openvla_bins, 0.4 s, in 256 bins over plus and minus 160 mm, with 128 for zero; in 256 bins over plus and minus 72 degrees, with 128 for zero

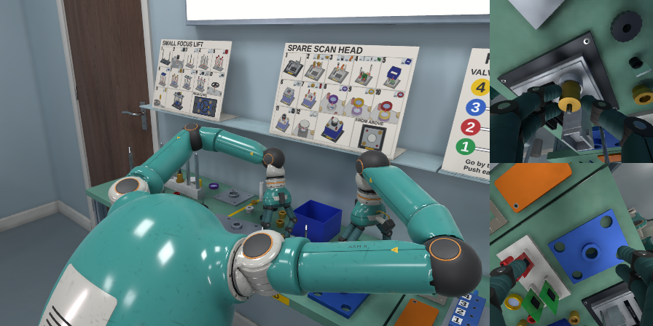R 300 227 913, 3 95 32, -93 15 -33, 104, tips 0 -61 146, 12 60 147, -12 60 147. L 109 220 1116, 10 100 0, 94 -9 33, 21, tips 0 19 145, 12 -19 147, -12 -18 147. Base. Camera 651, 0 -94 -34

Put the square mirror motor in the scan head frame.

157 117 153 111 103 102 153 128 135 128 128 116 128 128 116 128 100 93 131 134 131 131 55 128 130 128 128 127 128 128 126 128 128 128 128
